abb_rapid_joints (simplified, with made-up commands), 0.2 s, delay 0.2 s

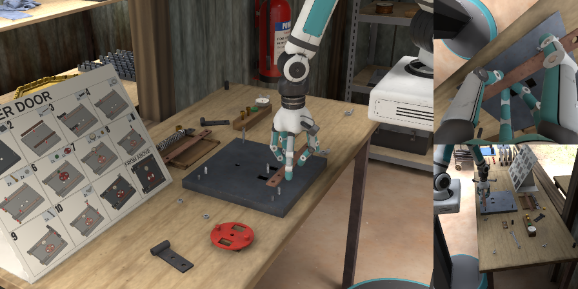R joints -42 26 132 6 23 37, 332 262 83, -4 2 -100, 100 0 -4, 22, tips 0 -20 147, 89 -29 145, 11 14 146, -11 14 146, -89 -29 145. Torso joints 788. Base. Camera -122 1347 704, 48 -76 -44, -85 -52 -3
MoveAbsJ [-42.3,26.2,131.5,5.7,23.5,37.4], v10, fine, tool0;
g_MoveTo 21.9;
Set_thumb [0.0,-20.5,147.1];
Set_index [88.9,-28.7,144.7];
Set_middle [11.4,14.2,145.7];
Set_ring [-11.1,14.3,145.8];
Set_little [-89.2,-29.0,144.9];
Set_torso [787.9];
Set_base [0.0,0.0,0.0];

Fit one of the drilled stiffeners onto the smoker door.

MoveAbsJ [-42.3,26.5,131.5,5.8,23.2,37.3], v10, fine, tool0;
g_MoveTo 7.2;
Set_thumb [0.0,4.5,131.1];
Set_index [88.6,-28.5,144.8];
Set_middle [15.4,-1.8,139.7];
Set_ring [-14.5,-2.7,138.7];
Set_little [-89.8,-29.2,144.7];
Set_base [0.0,0.2,0.0];
